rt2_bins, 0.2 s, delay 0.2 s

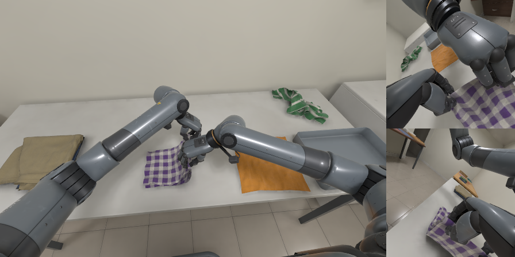R 443 -35 927, 1 18 -98, 3 98 18, 1, tips 17 42 121, 25 60 124, 6 59 124, -13 56 122. L 561 -42 927, 0 19 -98, 3 98 19, 0, tips 17 -41 122, 24 -57 124, 6 -58 124, -13 -52 121. Base. Head -7 49. Camera 128 -9 1488, 66 -8 -75, -12 -99 0

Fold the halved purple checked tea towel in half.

0 127 116 116 132 127 128 255 128 128 128 128 128 128 128 128 128 128 128 128 127 115 116 131 129 128 255 128 128 128 128 128 128 128 128 128 128 128 128 128 128 128 128 128
